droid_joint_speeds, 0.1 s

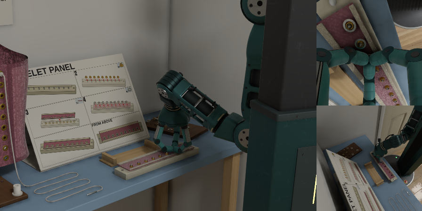R joints -41 -5 124 -39 -103 -120, 329 123 773, 0 0 -100, -83 56 0, 2, tips 0 -10 135, 8 5 135, -8 4 134. Torso joints 617. Base. Camera -1028 729 1391, 88 -36 -30, -37 -93 3

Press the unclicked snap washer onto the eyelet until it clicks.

[0.02, 0.04, -0.10, 0.02, 0.05, 0.01, 0.95, 0.000, 0.000, 0.000, 0.000, 0.000, 0.000, 0.000, 0.000, 0.000, -0.001, 0.000, 0.000, 0.00]
